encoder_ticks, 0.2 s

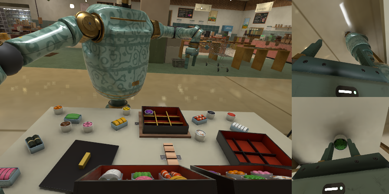R joints 27 74 -32 52 109 -86 -137, 346 -698 39, 1 0 -100, -74 -67 -1, 44. L joints 117 98 -110 135 127 -114 76, 291 398 209, -1 0 -100, 0 -100 0, 110. Torso joints 357. Base. Camera 707 -640 447, -54 73 -42, 78 62 7
2360,2890,1687,2644,3291,1064,494,44,3384,3158,799,3589,3495,749,2915,110,357,0,0,2048

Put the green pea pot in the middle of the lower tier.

2342,2936,1693,2704,3326,1046,533,42,3384,3159,799,3589,3495,749,2914,110,357,0,0,2048
